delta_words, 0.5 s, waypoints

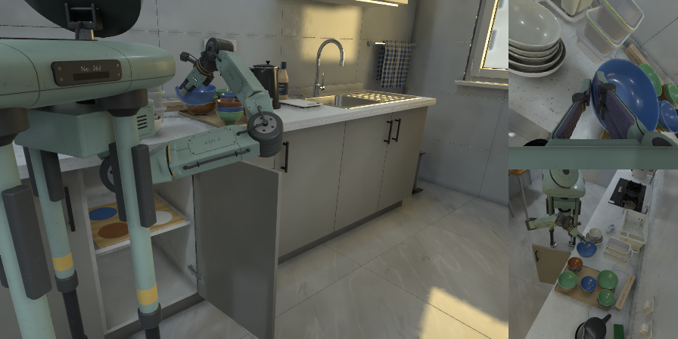R -252 163 1293, -59 59 56, 32 -46 82, 6. Base. Camera 1150, 1 34 94, 100 -2 0

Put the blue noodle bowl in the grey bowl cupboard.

R right 23 down 45 near 193 tipnear 3 ccw 11 close 6 B500500500
